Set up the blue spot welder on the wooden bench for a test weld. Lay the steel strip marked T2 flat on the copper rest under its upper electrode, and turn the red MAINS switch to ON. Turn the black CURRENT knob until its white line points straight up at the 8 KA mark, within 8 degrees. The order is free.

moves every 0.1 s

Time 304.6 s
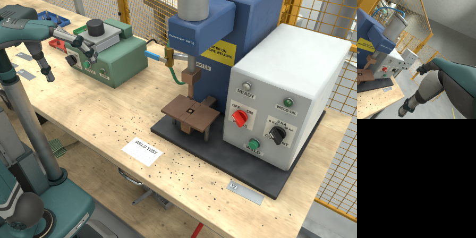C542 R443583383548588502588452495096t515488623i521606624m504606625e360634381

Rt500501500i500499500m500499500
R511502500502501500500t500512501i500488501m500488500
R529505500504502499500t500511501i500487501
R546510499506503498500t500515501i500487501m500488500
R553514499507503496500t500512500i500488500m500488500
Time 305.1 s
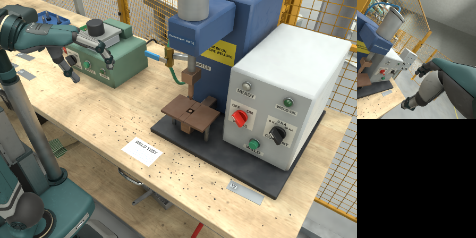C542 R456585383549587506587451489075t515502624i521591626m504593625e363633381

R554517499507503494500t500513500i500489500m500488500
R554521499508503493500t500512500i500490500m500488500
R552526499508503492500t500512500i500489500m500488500
R550530499508503491500t500510500i500488500m500488500
R548532499508503489500t500509500i500489500m500488500
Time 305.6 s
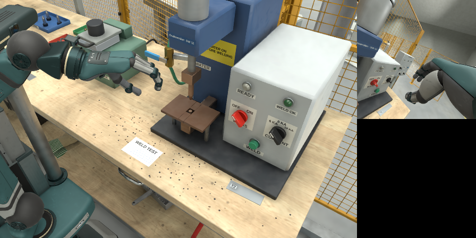C542 R484598384560579514579444477040t515519624i521573626m504574625e363633381

R547534498508503489500t500507500i500494500m500495500
R546536498508502488500t500503500i500497500m500496500
R545538498509502488500t500503500
R544539499509502487500t500505499i500494499m500496499
R543540499509501487500t500501500i500498500m500499500
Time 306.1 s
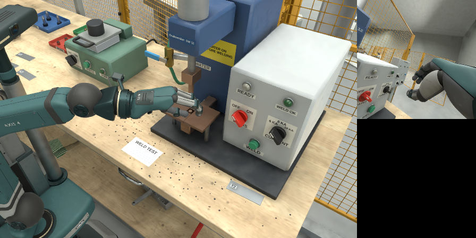C542 R508616384575562523566433465026t515526624i521566625m504568625e365633381

R543541499508501487500i500501500
R543541498508500487500t500499500i500503500
R544541498509500487500
R544541498509500487500
R543541498509499487500
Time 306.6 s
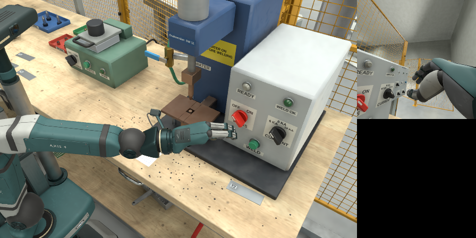C542 R531636384586540531550427454028t515526624i521568625m504568625e381633380

R543542498509499487500
R541540499508498487500
R539536499507498488500
R528526499505499491500
R515514499503499495500
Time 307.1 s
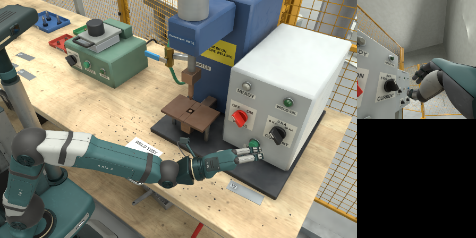C542 R549653384591519537538425446028t515525624i521569625m504568625e406639379

hold
hold
R500500499
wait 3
R500499499
hold
hold
R502500501
